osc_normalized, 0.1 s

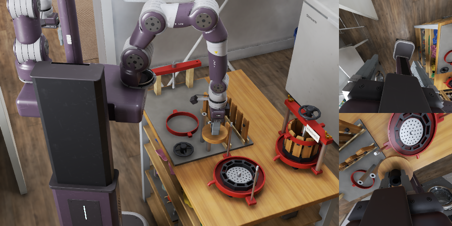R 51 -481 209, 1 0 -100, -99 -10 -1, 29. L 346 225 386, 0 0 -100, 0 -100 0, 94. Base. Camera -1302 -404 1408, 77 6 -64, 8 -100 1

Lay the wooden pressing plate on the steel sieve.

[-0.089, -0.111, -0.041, 0.010, -0.001, -0.090, 0.59, 0.000, 0.000, 0.000, 0.000, 0.000, 0.000, -1.00, 0.000, 0.000, 0.000]
